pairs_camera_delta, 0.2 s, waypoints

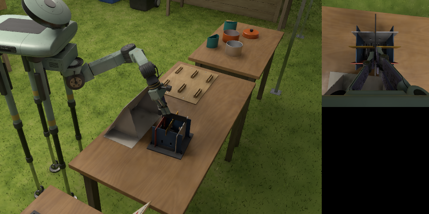R 29 20 1604, 39 83 40, -38 54 -75, 3. Base. Camera 1183, 3 -80 -60

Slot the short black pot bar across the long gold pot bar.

position x=+1 y=+7 z=+8 rotation rx=+0.0 ry=+0.0 rz=-0.1 grip=-3 | base forward=+0 left=+0 turn_left=+0.0
